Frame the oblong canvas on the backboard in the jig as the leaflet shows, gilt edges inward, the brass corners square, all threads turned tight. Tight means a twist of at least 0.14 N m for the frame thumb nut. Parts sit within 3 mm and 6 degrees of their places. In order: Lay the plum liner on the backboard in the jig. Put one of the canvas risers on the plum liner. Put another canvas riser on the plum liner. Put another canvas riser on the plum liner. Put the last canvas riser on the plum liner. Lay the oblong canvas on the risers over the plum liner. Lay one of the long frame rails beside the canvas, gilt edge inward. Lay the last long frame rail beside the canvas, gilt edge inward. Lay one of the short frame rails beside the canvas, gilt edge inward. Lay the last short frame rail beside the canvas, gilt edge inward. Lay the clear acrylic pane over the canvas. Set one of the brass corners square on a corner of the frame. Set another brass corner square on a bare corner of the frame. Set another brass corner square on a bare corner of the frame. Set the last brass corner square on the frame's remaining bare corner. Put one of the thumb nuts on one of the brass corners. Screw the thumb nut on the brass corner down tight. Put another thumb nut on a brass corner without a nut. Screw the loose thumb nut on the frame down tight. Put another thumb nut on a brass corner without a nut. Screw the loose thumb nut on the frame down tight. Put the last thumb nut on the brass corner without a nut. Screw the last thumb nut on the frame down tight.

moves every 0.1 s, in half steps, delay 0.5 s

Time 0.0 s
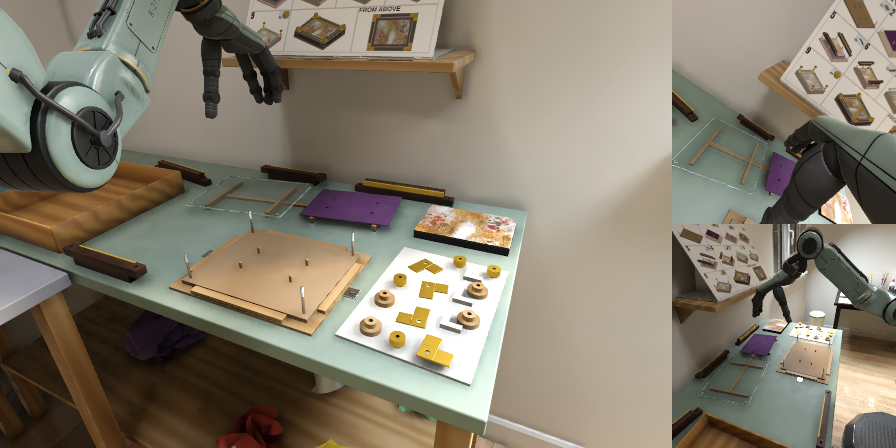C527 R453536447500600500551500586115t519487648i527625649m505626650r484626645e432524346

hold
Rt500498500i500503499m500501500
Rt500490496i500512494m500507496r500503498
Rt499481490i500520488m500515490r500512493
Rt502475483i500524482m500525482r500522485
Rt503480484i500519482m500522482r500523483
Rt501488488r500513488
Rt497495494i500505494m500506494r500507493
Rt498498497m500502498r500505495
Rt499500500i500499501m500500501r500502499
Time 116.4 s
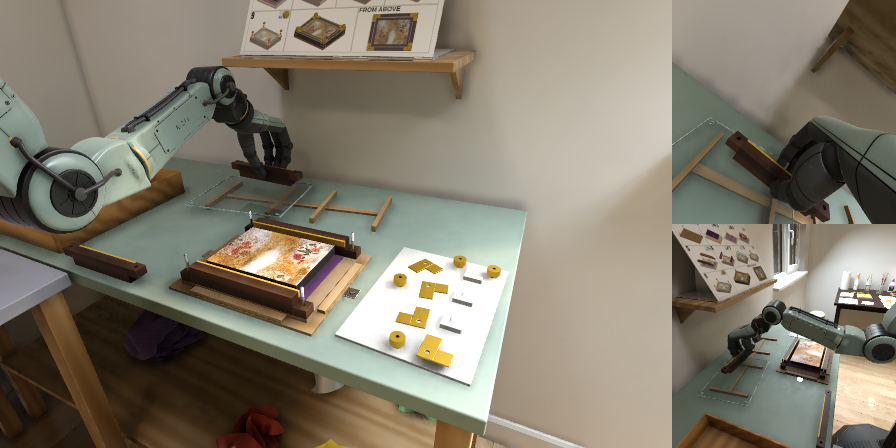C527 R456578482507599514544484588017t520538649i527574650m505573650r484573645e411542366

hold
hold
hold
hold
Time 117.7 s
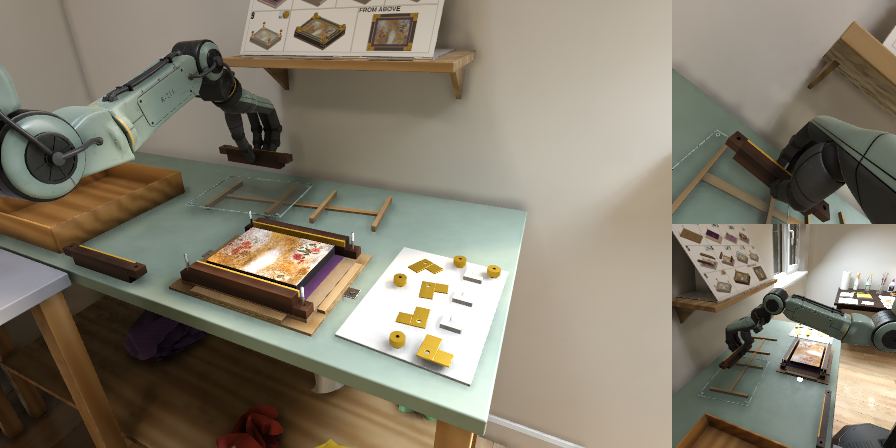C527 R445569479506599514538485591017t520538649i527574650m505573650r484573645e406533358

R502500501 B478499528
B488500515
R504504506
hold
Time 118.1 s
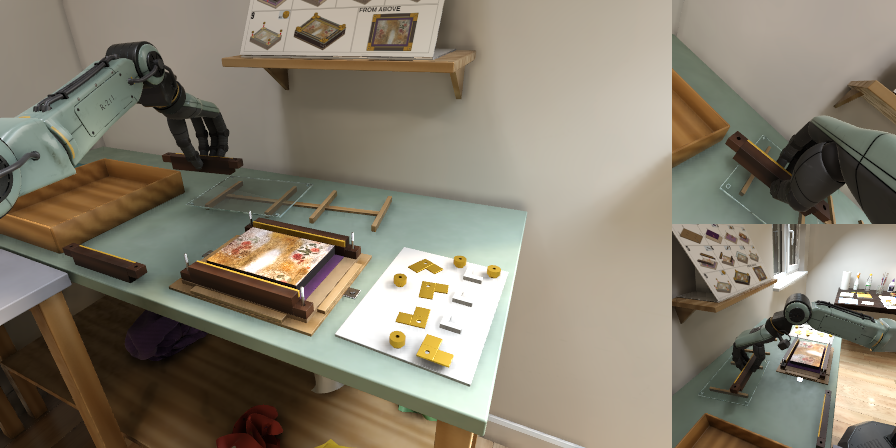C527 R420569467504599515525484596017t520538649i527574650m505573650r484573645e400533346

R501500503
hold
hold
hold
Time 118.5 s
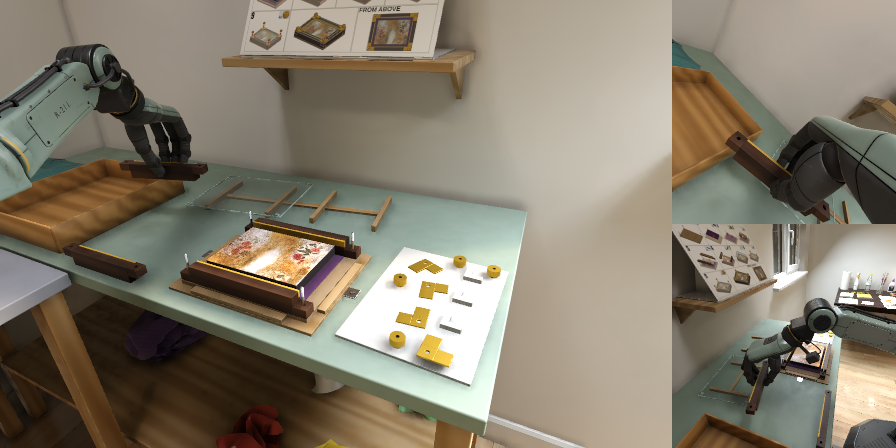C527 R406568458503599516516484597017t520538649i527574650m505573650r484573645e397533335

hold
R503500499500502500500
R511502487500516500500
R521502472500532500500t498519494m501495499r500497499
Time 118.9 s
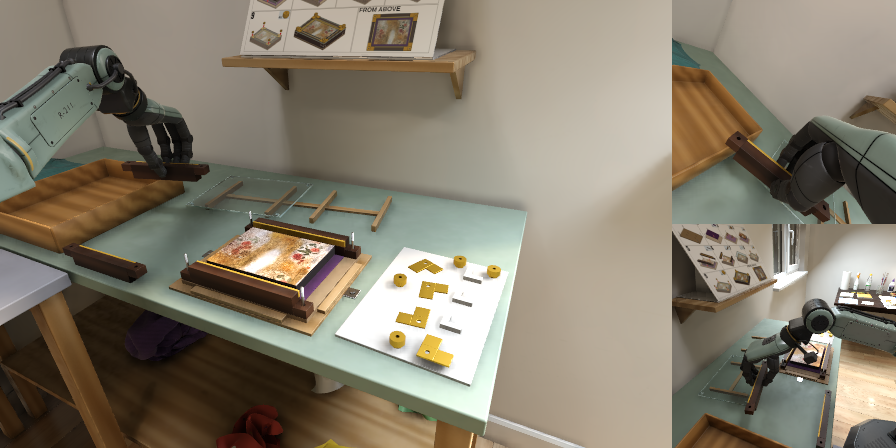C527 R407569459503599515516484598017t520538649i527574650m505573650r484573645e397533336

R528502462500544500500
R532506458500552500500
R536506460501554498500
R536508460498554499500
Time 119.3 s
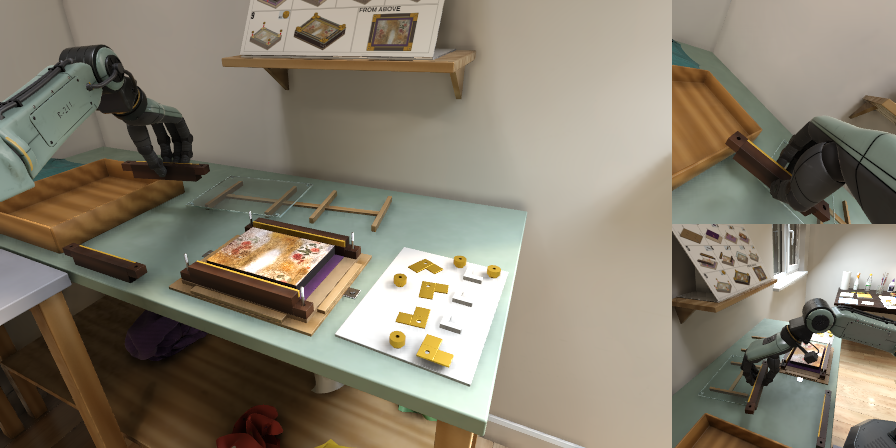C527 R407569459503599515516484597017t520538649i527574650m505573650r484573645e398533336

R534506459498554499500
R537506458498554499500
R535506457498554499500
R536504460498554499500
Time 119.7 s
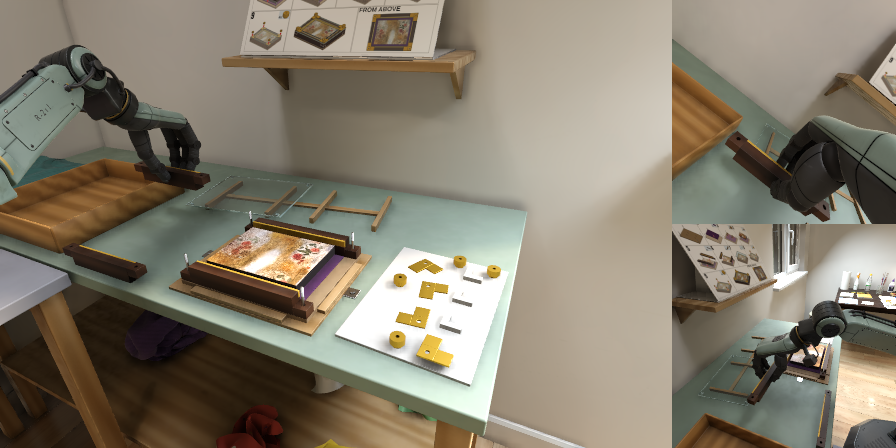C527 R414570450507599514551484585017t520538649i527574650m506573650r483573645e395535329

R536506460498554499500
R536506460498554499500
R537506458496554498500
R537506458496554498500
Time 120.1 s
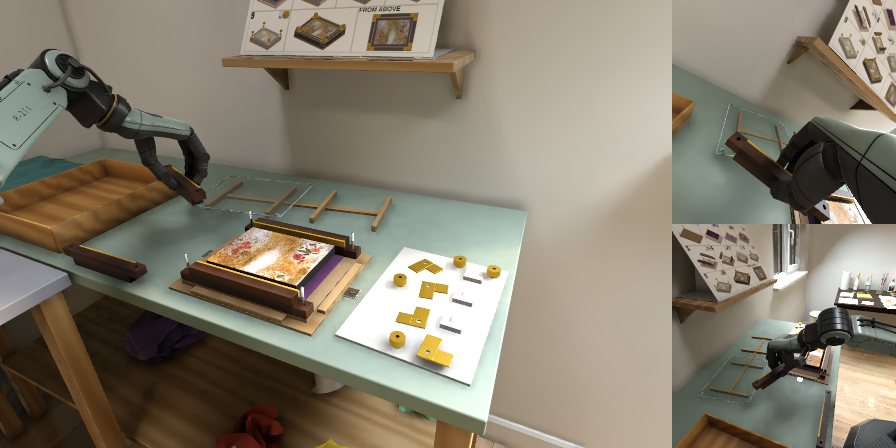C527 R422572441512599510580484557017t520538649i527574650m506573650r483573645e394535330

R537508458498554499500
R539508459498554499500
R539512459497554501500
R535518462497552501500
